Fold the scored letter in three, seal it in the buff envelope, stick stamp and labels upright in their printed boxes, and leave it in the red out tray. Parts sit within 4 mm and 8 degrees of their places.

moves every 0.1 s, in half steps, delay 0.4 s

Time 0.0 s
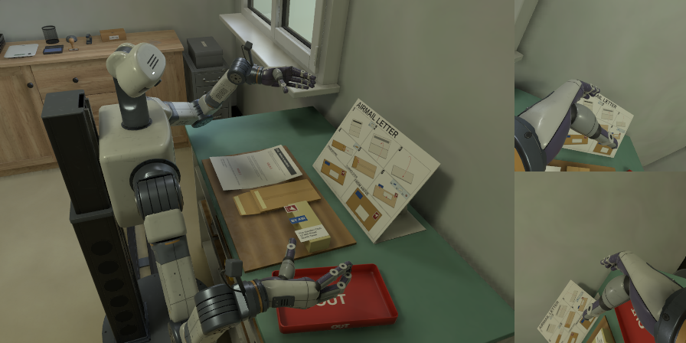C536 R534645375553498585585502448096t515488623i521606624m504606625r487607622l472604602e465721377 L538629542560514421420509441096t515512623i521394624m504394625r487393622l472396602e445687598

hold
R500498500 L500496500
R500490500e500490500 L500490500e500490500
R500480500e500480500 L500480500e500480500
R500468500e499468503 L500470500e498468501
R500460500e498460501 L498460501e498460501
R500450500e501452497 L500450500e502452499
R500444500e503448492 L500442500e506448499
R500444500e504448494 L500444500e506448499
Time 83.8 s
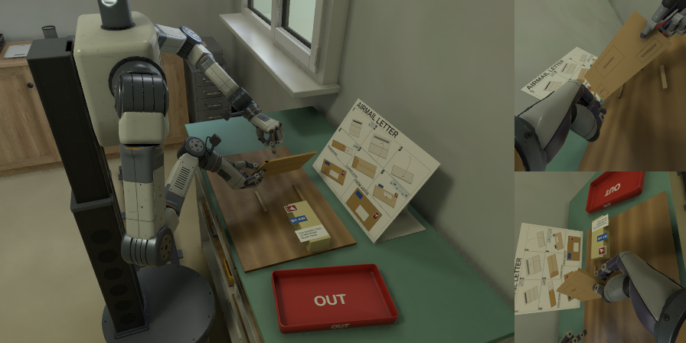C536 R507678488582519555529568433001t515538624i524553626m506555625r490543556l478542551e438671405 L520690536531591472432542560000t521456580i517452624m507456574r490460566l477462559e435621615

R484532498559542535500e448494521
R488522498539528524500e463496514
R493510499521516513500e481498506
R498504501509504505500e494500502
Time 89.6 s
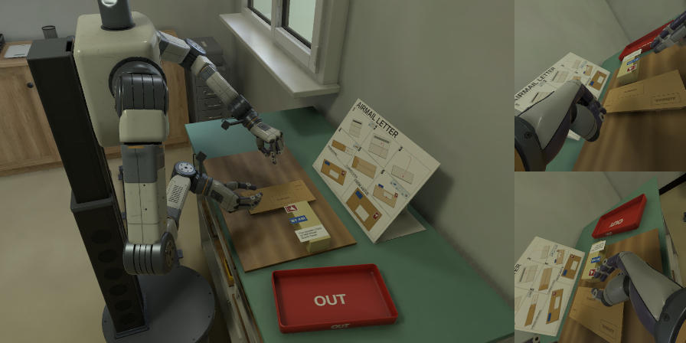C536 R504687473584524548546516412019t515530624i524564626m506565626r490540566l479539560e444666394 L520690520531591472432542560000t521456580i517452624m507456574r490460566l477462559e439630609

R532514488416464482500e548454460
R533518490414466483500e546456465
R535520489412468484500e544456470
R531520491421472489500
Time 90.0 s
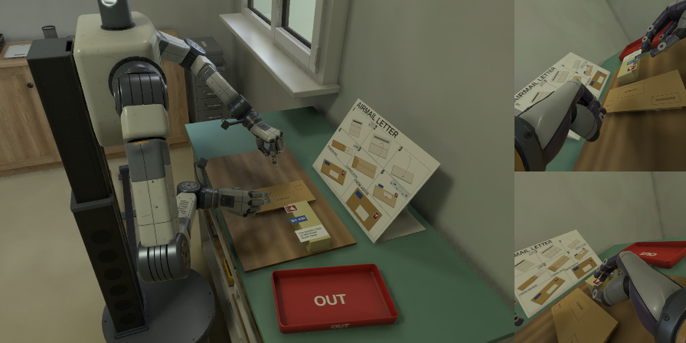C536 R510688470576538553565462434019t515530624i524564626m506565626r490540566l479539560e455659384 L520690520531591472432542560000t521456580i517452624m507456574r490460566l477462559e439630609

R525516493436478493500
R518514496452484495500
R516514497458488494500
R513512499468490497500
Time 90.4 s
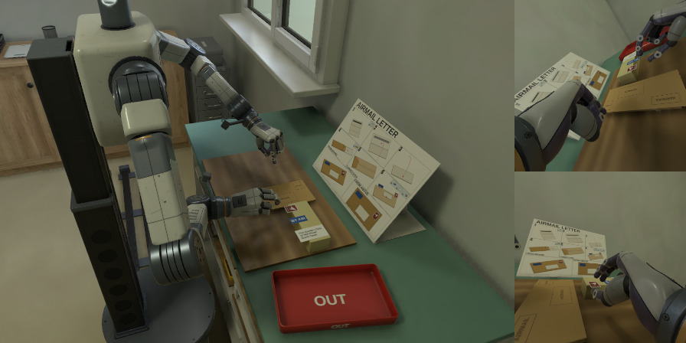C536 R516692468570558540568429484019t515530624i524564626m506565626r490540566l479539560e464650377 L520690520531591472432542560000t521456580i517452624m507456574r490460566l477462559e439630609

R508506499480494498500
hold
hold
R500500500
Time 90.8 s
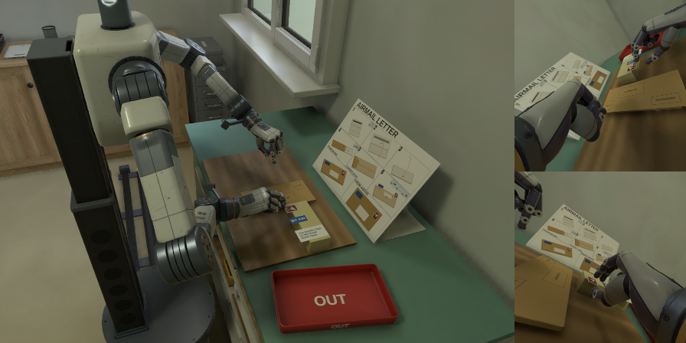C536 R520696466569567526565426516019t515530624i524564626m506565626r490540566l479539560e469646375 L520690520531591472432542560000t521456580i517452624m507456574r490460566l477462559e439630609

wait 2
R511506504
R520510506
R526514509
R526512509498500501500
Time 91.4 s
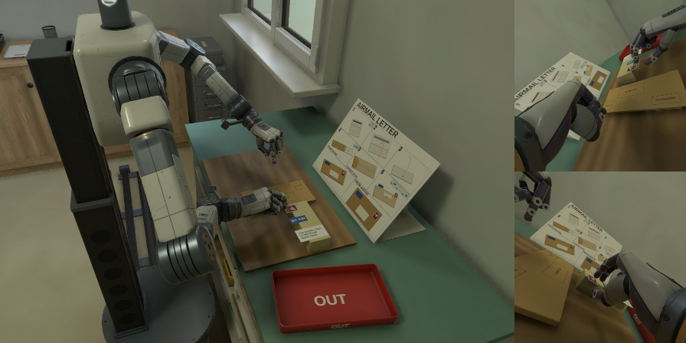C536 R521696466569568523565427521019t515530624i524564626m506565626r490540566l479539560e470645374 L520690520531591472432542560000t521456580i517452624m507456574r490460566l477462559e439630609

R521510508
R518506505
R515502504
R515500504
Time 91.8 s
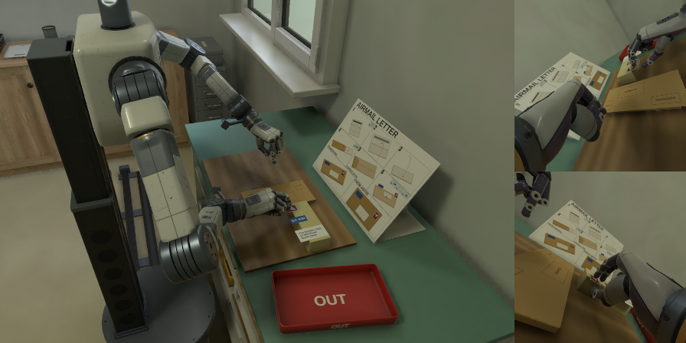C536 R525698467569568523565427521019t515530624i524564626m506565626r490540566l479539560e471646376 L520690520531591472432542560000t521456580i517452624m507456574r490460566l477462559e439630609

hold
hold
hold
hold
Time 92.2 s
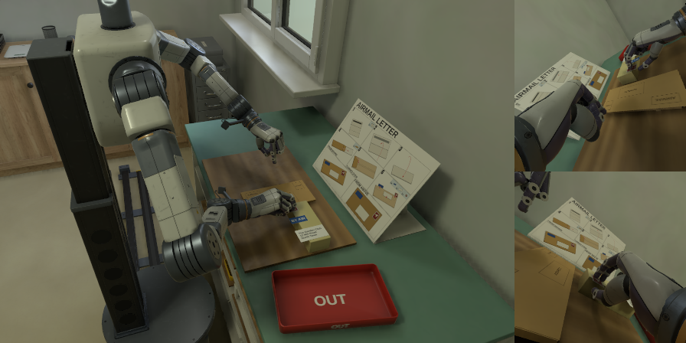C536 R528699468569568523565427522019t515530624i524564626m506565626r490540566l479539560e472647377 L520690520531591472432542560000t521456580i517452624m507456574r490460566l477462559e439630609

hold
R499498498t500503501i500495500m500494500
hold
R497496499t500504501i500494500m500494500
R497496499t500506500i500494500m500494500
R497494499t500507500i500494500m500499500
R497496499t500507499i500494499m500501499
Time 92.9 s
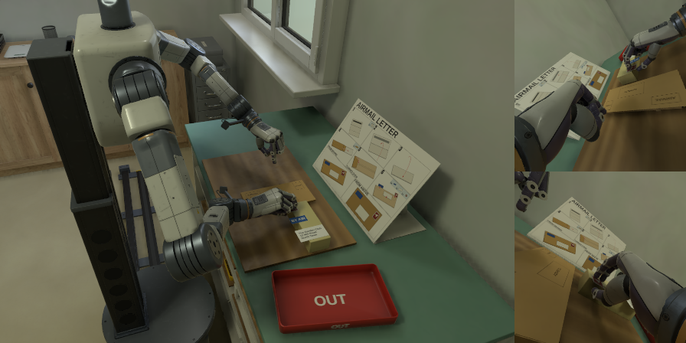C536 R529699469569569523565427522018t515530624i524563626m506564626r490540566l479539560e472647378 L520690520531591472432542560000t521456580i517452624m507456574r490460566l477462559e439630609

R498496501t500503499i500498499m500497499
R498496501t501506497i499496498m500495498r500500499l500500498 L502500499498498501500
R497494499t501508497i498495498m500493498r500500497 L511504500493492503500
R496494500m500496498l501500497 L520508500485484506500
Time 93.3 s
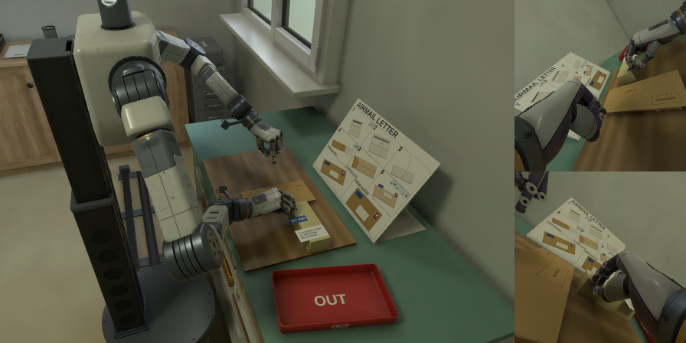C536 R528698468569569523565427522005t515536625i524556626m506557626r490540566l479539560e472647377 L520690520531591472432542560000t521456580i517452624m507456574r490460566l477462559e439630609

R495484498i499495498r500500497 L527510501482480508500
R495474498500498500500r500500497l501501497e509484490 L529510501482478508500
R496468500500496500500i499495498 L529508501480478509500
R498470505500490500500m500497499r500500497l500500498 L529510501481478511500
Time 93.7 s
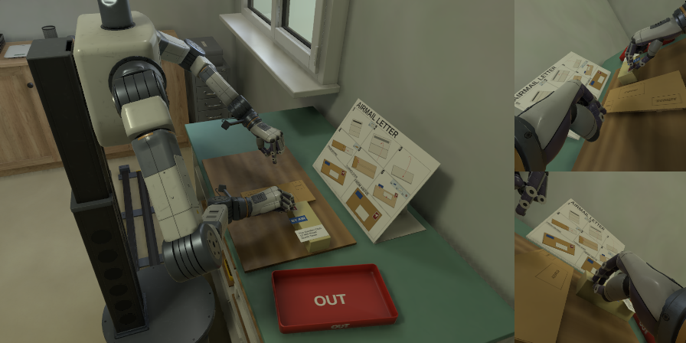C536 R528697468569568523565427522001t515539624i524555625m506555625r490540565l479539558e472646377 L521690520531591471430542558000t521456580i517452624m507456574r490460566l477462559e439631608

R505476517500474500500r500500497l500500498 L529508501482478508500
R515484529500456500500l500500498 L528510499482478508500
R521492539498442501500r500501497l500501498 L527510501482478508500e493534475
R524496544498434501500 L529510501480478509500e497530473
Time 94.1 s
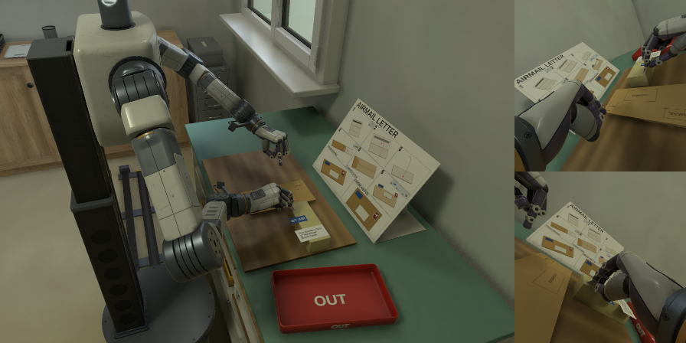C536 R527693468569569524565427523000t515541623i524553625m506554624r490540561l479540555e473644375 L526692520530588464421544542000t521456580i517452624m507456574r490460566l477462559e437639604

R524496546498434501500 L529510501480478509500e494532470
R525498543498434501500m499497499r499501499l500501499 L528510499482478508500e492536466
R525502543499438503500 L526508500482480508500e492534466
R525506543497440503500 L524508500484480509500
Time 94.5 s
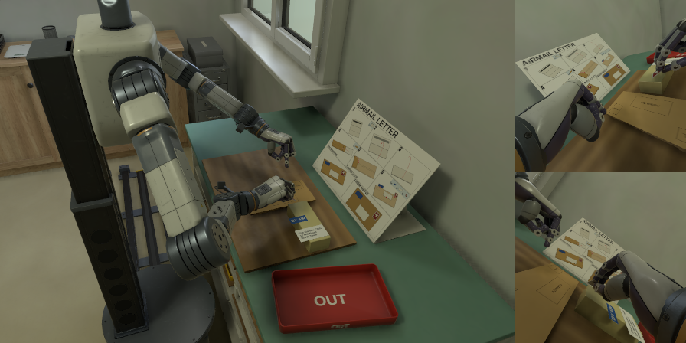C536 R529689475558569543555427542000t515541623i523553625m507554625r490541558l479540552e479634371 L532694520531584456412543521000t521456580i517452624m507456574r490460566l477462559e435647598

R528508549497440503500r500502499l500501499 L524508500482480510500
R529512553496438502500e612454582 L525510502483480507500
R531518556496436502500e614456607 L520508502487484506500
R530520559496434502500
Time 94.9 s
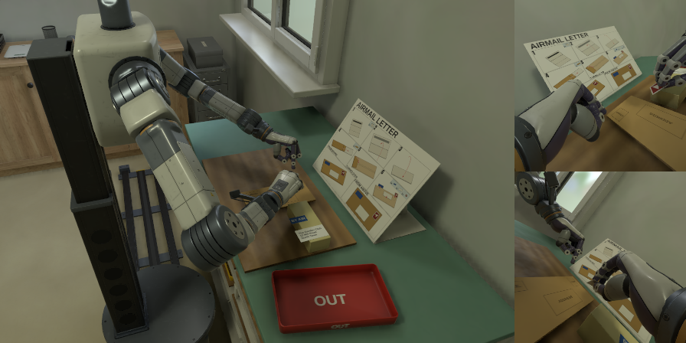C536 R533689485535569563532428562000t515541623i523553625m506553625r490542556l478541551e490629375 L538695519533580450408539503000t521456580i517452624m507456574r490460566l477462559e434653592

R531520561497434503500 L502498499498498501500
R529522562497436503500
R523524547496452502500 L500500500
R512526528498472501500 L500500500
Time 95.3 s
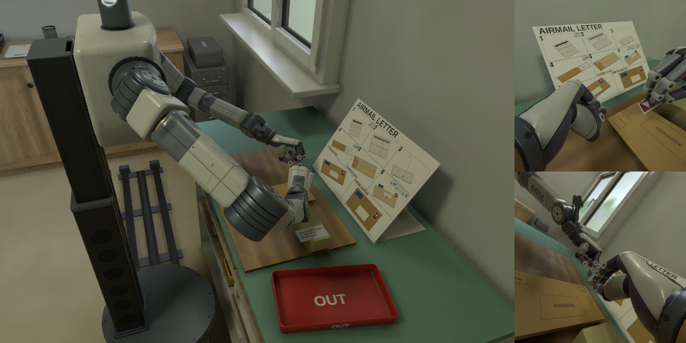C536 R537691494510571570508429570000t515541623i523553625m506553625r490543556l478542551e506623387 L541697519534577446407534489000t521456580i517452624m507456574r490460566l477462559e433657587

R503524507498490501500
R500514500t500504499m500497498
R500506500
hold
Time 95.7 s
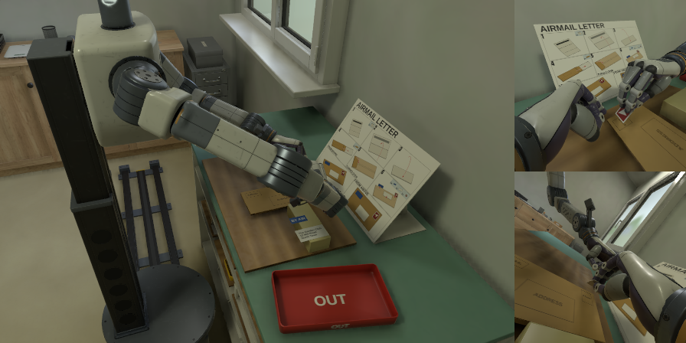C536 R541696505480572567479430569000t515541623i523553625m506553625r490543556l478542551e519623416 L542697519535577446407534488000t521456580i517452624m507456574r490460566l477462559e433658586

hold
hold
hold
hold
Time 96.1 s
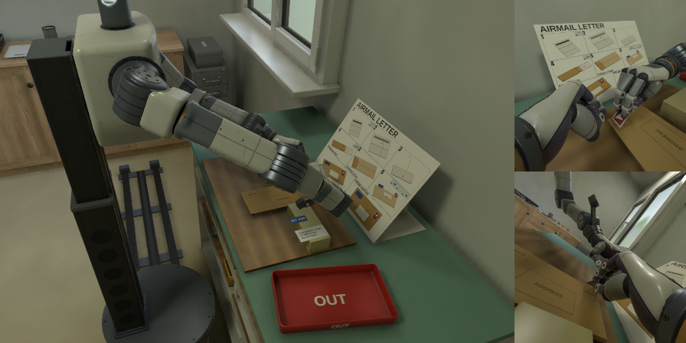C536 R542699506477572565476431568000t515541624i523553625m506553624r490543556l478542551e519626422 L542697519535577446407534488000t521456580i517452624m507456574r490460566l477462559e433658587

hold
R500506500500498500500 L497504493
R500512500502496499500 L493508488
R497514499 L489510481
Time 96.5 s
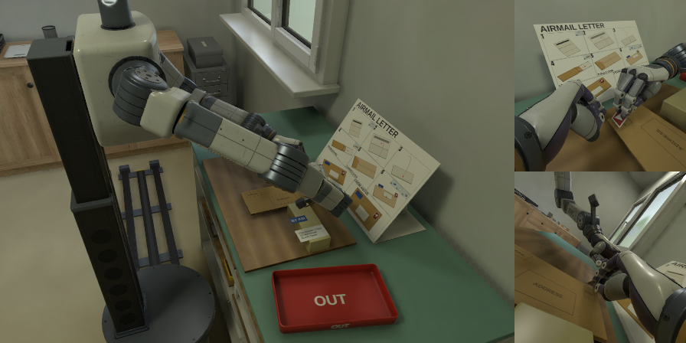C536 R542699506477572565476431568000t515541624i523553625m506553624r490543556l478542551e519626422 L542697519535577446407534488000t521456580i517452624m507456574r490460566l477462559e433658587

R501512497 L488510483
R501508497 L490510482499500498500
R500508496 L490512482
R502508495 L494512485
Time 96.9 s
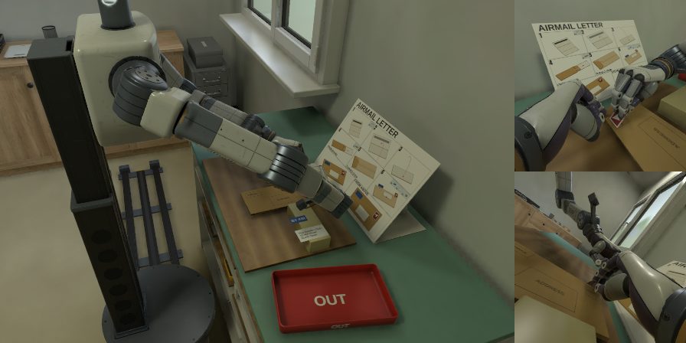C536 R542701506476572565475430567000t515541624i523553625m506553624r490543556l478542551e518628424 L541698517535577446407534488000t521456580i517452624m507456574r490460566l477462559e432659585

R502508495 L496514486
R502508495t500505498i500498499m500497499 L500516489
R502506495 L502516490
R501506497 L502512495
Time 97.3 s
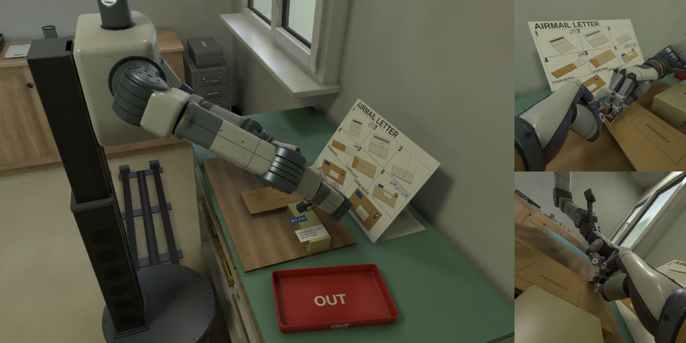C536 R542702505476572566475430567000t515540624i523553625m506553624r490543556l478542551e517629424 L539700514535576446407534488000t521456580i517452624m507456574r490460566l477462559e430662582

L501510497
L501508497
L501508497
L503506497
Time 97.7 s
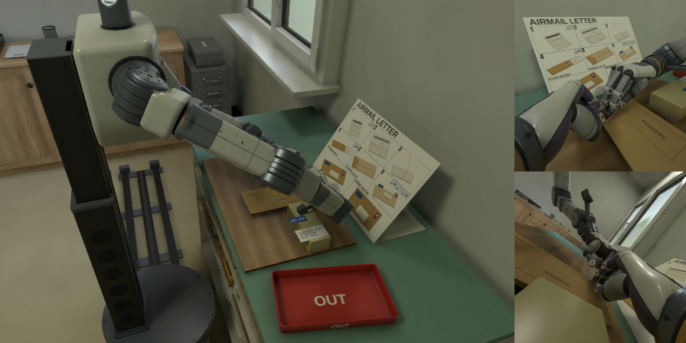C536 R542703505476571566475430567000t515541624i524553625m506553624r490543556l478542551e517630425 L539703512535576446407534488000t521456580i517452624m507456574r490460566l477462559e430663579

L501506497
hold
Li500499500
hold
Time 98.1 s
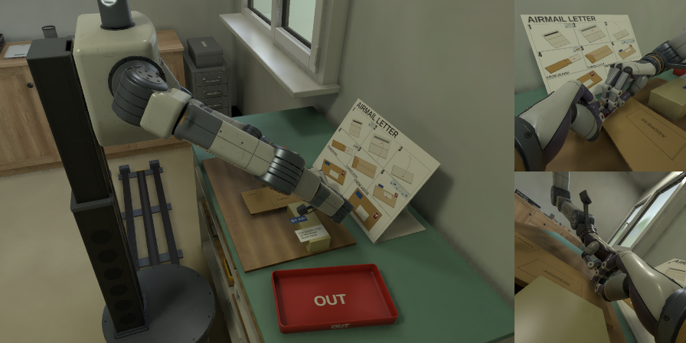C536 R542703505476571566475430567000t515541623i524553625m506553625r490543556l478542551e517630425 L539704512535576446407534488000t521456580i517452624m507456574r490460566l477462559e430664578

hold
Rt500499500i500502500m501502500l501500500
Rt500499500 Li500501500
Rt500501500
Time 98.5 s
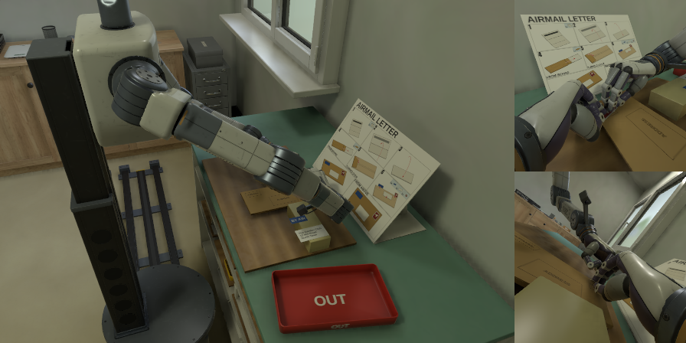C536 R542703505476571566475430567000t515541623i524553625m506553625r490543556l478542551e517630425 L539704512536576446407535488000t521456580i517452624m507456574r490460566l477462559e430664578

Rt500500501i500502500m500502500 Li500500501
R500502500t500499500i500502500m500502500
Rt500499500i500502500
Ri500502500m499502500 Li500498500
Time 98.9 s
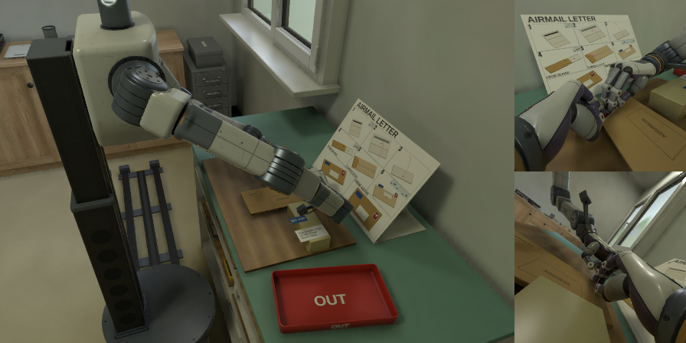C536 R542703505476571566475430567000t515541623i524555625m507555625r490543556l478542551e517630425 L539704512536576446407535488000t521456580i517453624m507456574r490460566l477462559e430664578

Rm500502500
Ri501502500m500502500
Ri501502500m501502500 Li499497501
Rm500502500
Ri500502500
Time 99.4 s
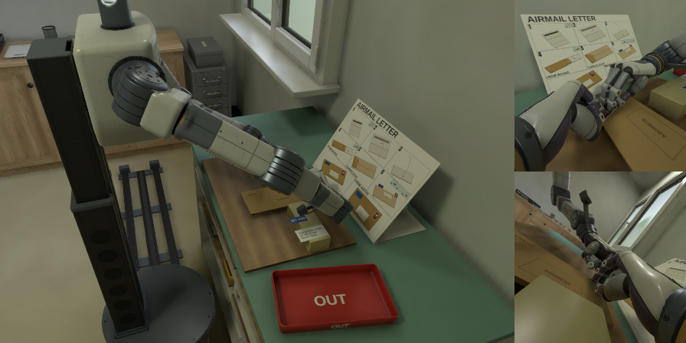C536 R542704504476572565475430567002t515542623i524559625m507559625r490543556l479542551e517630425 L539704511535576446407535488000t521456580i518454624m507456574r490460566l477462559e430664578

Ri500501500 Li499497501
hold
L500506500i499497501
R502502499
R501502497 L501508502
R502502495
R502500495 L502510499
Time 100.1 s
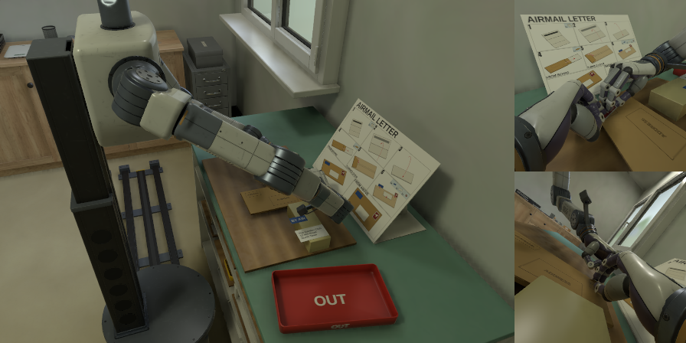C536 R542704504476572566475430567005t515541623i525561625m507561625r490543556l479542551e517630425 L539704511535576446407535488000t521456580i517452624m507456574r490460566l477462559e430664578

R504500494
R504500494 L499510498
R503502492
R503502492 L500508500i500501500
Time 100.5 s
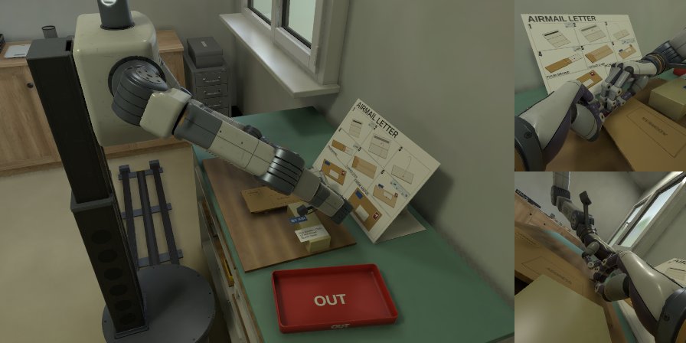C536 R542704504476572566475430567004t515542623i525561625m507561625r490543556l479542551e517630425 L539704512536576446407535488000t521456580i517451625m507456574r490460566l477462559e430664578

R503500492
R504498489 L500508500i500502499
R505498487
R506496484
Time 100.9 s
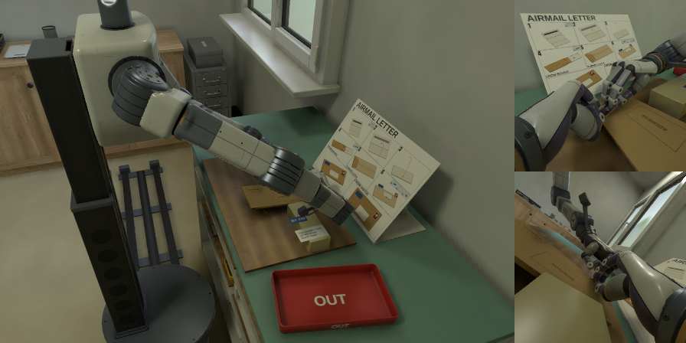C536 R543704503476572566475430567004t515542623i525561625m507561625r490543556l479542551e517630425 L539705512536576446407535488000t521456580i517449625m507456574r490460566l477462559e430664577

R504494489 Li501506498
R502496495i499500500 Li501505499
Rm499501500 Li501505498
Li500503499
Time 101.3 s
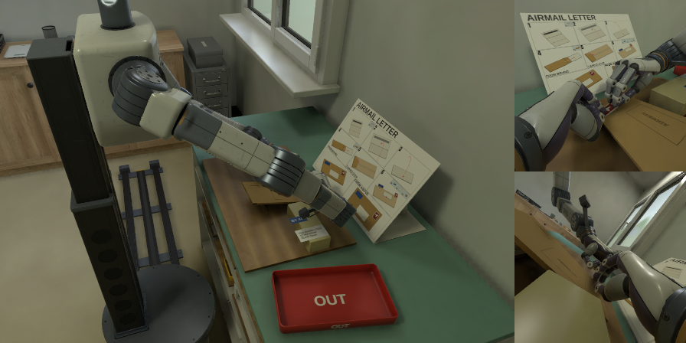C536 R543703501476572566475430567005t515541623i525561625m507561625r490543556l479542551e517630423 L539705512536576446407535488000t521456580i517449625m507456574r490460566l477462559e430664577

Ri499500500 Li500502499
Li499500500
Rm499500500 Li500501500
Rt500494501i501501501m500501501r500498505l501498504
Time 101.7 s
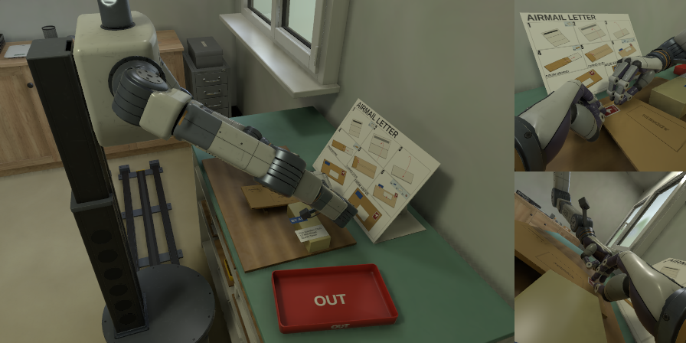C536 R544703500476572566475430567005t515541623i524561625m506561625r490543556l479542551e517630422 L539705512536576446407535488000t521456580i517451625m507456574r490460566l477462559e430664577

R503486492t500489501i501503501m501502501r500497510l501497508 Li500503499
R507468482 L500504500i501505498
R509458470499504498500e512456453 L501500497
R505460465500508500500m500501500r500500502l500500502 L500496496i501505498
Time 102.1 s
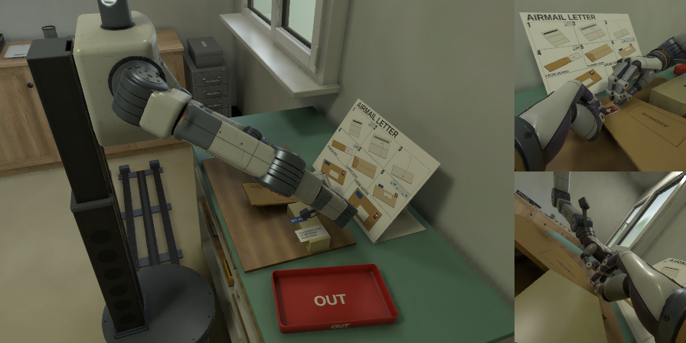C536 R544703500476572566475430567006t515541623i523561625m506562625r490543556l479542551e517630422 L539705512536576446407535488000t521456580i517450625m507456574r490460566l477462559e430664577

R493470459500522500500 L500494491i500503499
R480482454502536499500 L503496486
R469490448502548499500 L504498485
R463494446504554498500 L503504488i500498501
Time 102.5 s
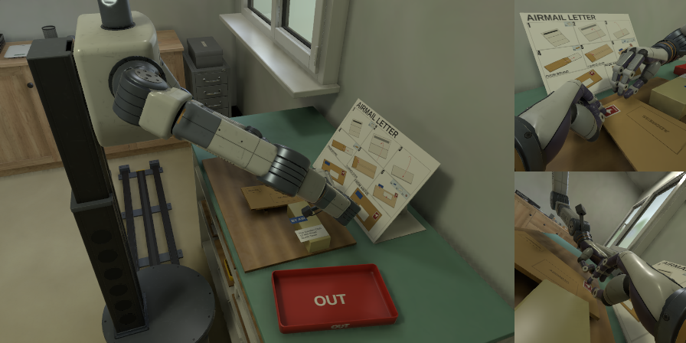C536 R545696495478572566476431568019t515530624i524564626m507564626r490540566l479539559e519623414 L539705511535576446407535488000t521456580i518453624m507456574r490460566l477462559e430664577

R463498446504556498500 L502508495
R462498447502558499500 L501510497
R462498449503558501500e414512413
R461500450503558501500e416514428 L500508500i499499500
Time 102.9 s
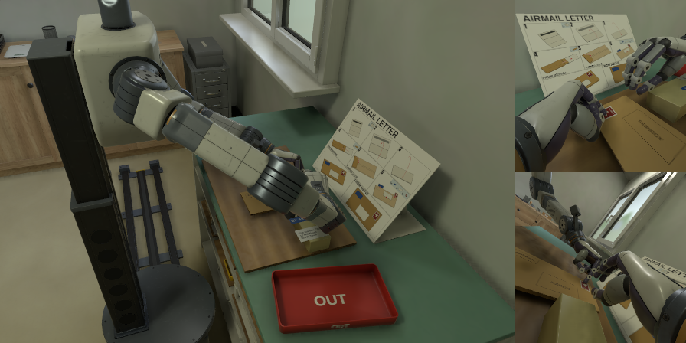C536 R542693487495572570493430571019t515530624i524564626m507564626r490540566l479539559e514619398 L540705509535576446407534488000t521456580i518454624m507456574r490460566l477462559e431665576

R462500449504556498500 L500502500
R465500450503556497500 L500494500
R465500450501558497500 L498476501504506498500i499498501
R467500453502558499500 L493458499507512497500i499498501
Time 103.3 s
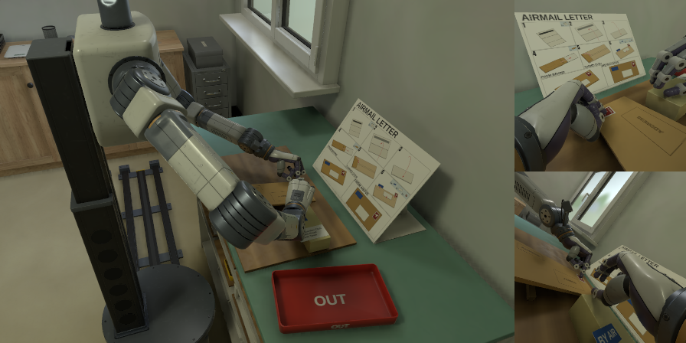C536 R535693477522570567521429567019t515530624i524564626m507564626r490540566l479539559e498620377 L540705508535576446407535488000t521456580i518452625m507456574r490460566l477462559e431665575

R466500452502558499500 L488458498512522493500i500498501
R466502452501560497500 L482472495516532491500
R469502454499556498500 L481484495519540488500
R473504459502554499500e485536511 L478488494520544487500
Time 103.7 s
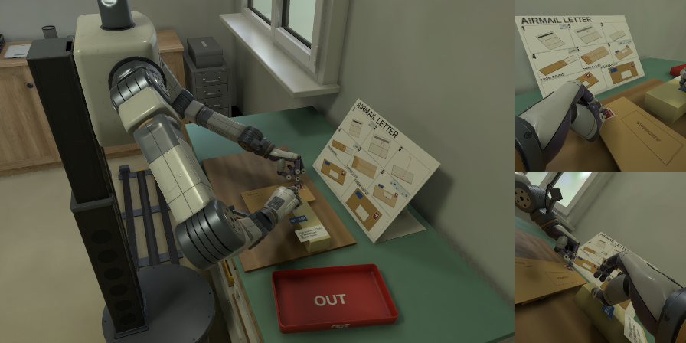C536 R529692466547569555544428553019t515530624i524564626m507564626r490540566l479539559e483623367 L540702508535577446407535491000t521456580i517453624m507456574r490460566l477462559e432664576

R488512472502540499500 L473490494522548486500
R504522489499524498500 L473490492524550485500
R513522499499510498500 L473490494524550485500
R509512500 L473492494524550485500
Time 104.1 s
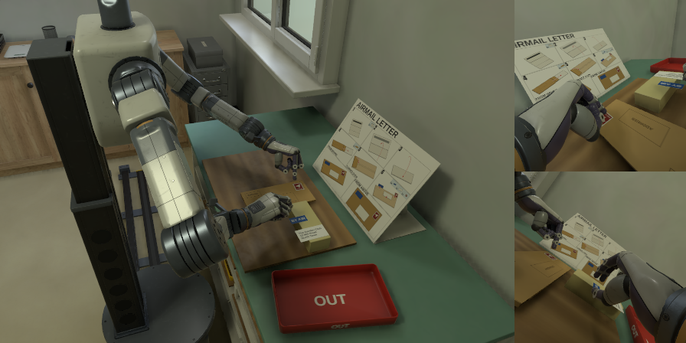C536 R523692455566569531562427529019t515530624i524564626m507564626r490540566l479539559e476628366 L535697507528581448412543520000t521456580i517452625m507456574r490460566l477462559e441651591

L473492494524548485500
L473490492524550485500
L473490492522548486500
L474490491522546486500
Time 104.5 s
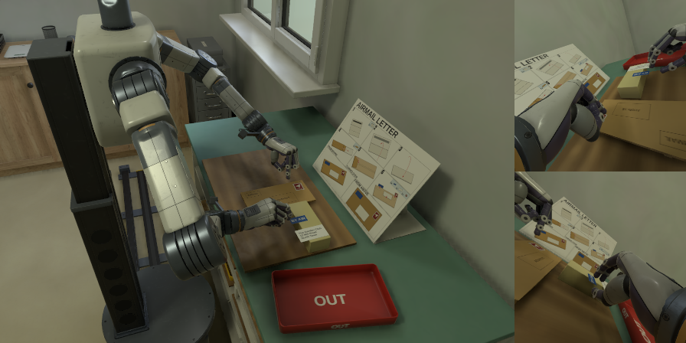C536 R524696453569568524564427522019t515530624i524564626m507564626r490540566l479539559e476633368 L530695506520587454429545554000t521456580i517452625m507456574r490460566l477462559e454632598

L480494494518534490500
L489496496511520495500
hold
hold
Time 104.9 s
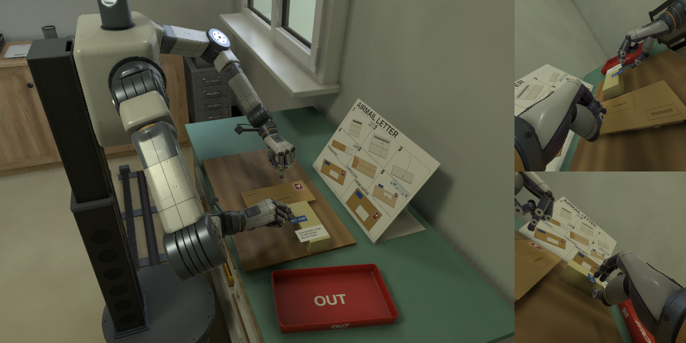C536 R524696453569568524564427522019t515530624i524564626m507564626r490540566l479539559e476633368 L524694505517591462454541579000t521456580i517452625m507456574r490460566l477462559e466614597

L500500500500502500500
hold
hold
R498490510495482504500 L501502497500478500500
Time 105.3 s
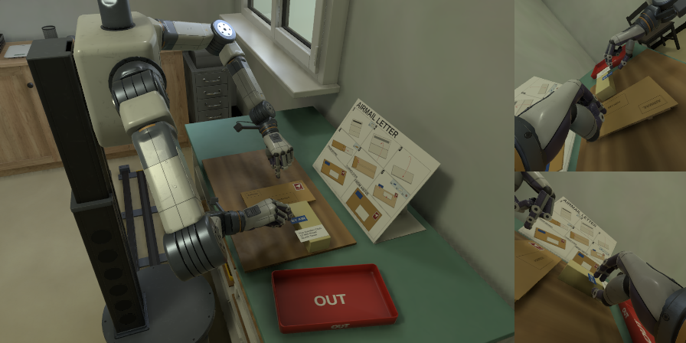C536 R524696453569568524564427522019t515530624i524564626m507564626r490540566l479539559e476633368 L523693505515593466463538585000t521456580i517452625m507456574r490460566l477462559e470609595

R496478521488462507500 L502504499499456498500
R501474532484450509500 L499506503499444498500
R508478542484448509500 L501506506499444498500e409622516
R519488553484446509500 L504506505499444498500
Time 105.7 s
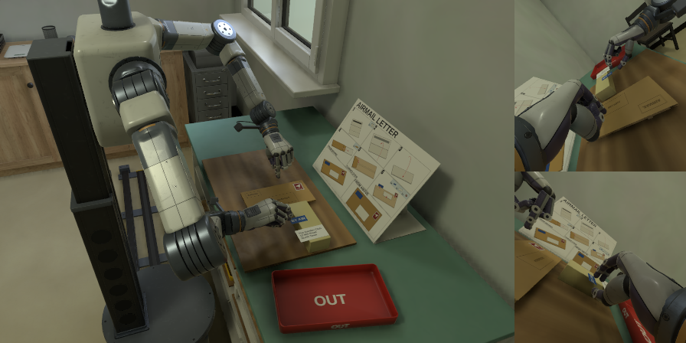C536 R524696453569568524564427523019t515530624i524564626m507564626r490540566l479539559e476633368 L523693505516593466463538585000t521456580i517452625m507456574r490460566l477462559e470609594

R531494561484446509500 L506506504498442496500e422614475
R536498567482446510500 L505508502498440496500
R536498567484448509500 L505506502498442496500
R530498559486456508500 L503504501499450498500
